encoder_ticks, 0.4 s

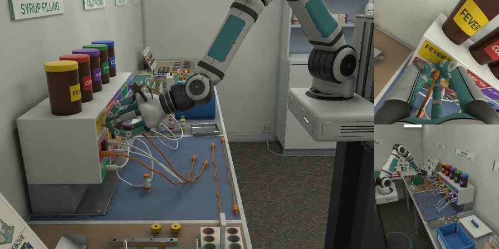R joints -29 31 113 46 -40 81, 718 238 1047, 93 -1 -36, -12 -95 -29, 9, tips 0 -12 146, 11 -4 146, 8 10 146, -8 11 146, -12 -4 146. Torso joints 697. Base. Camera 496 1192 1375, 2 -94 -33, -100 -2 -2
1714,2404,3333,2573,1595,2970,9,0,-12,146,11,-4,146,8,10,146,-8,11,146,-12,-4,146,697,0,0,2048

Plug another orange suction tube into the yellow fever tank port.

1721,2415,3313,2572,1605,2964,11,0,10,131,-14,4,126,-10,-14,122,7,-15,123,15,9,125,697,0,0,2048
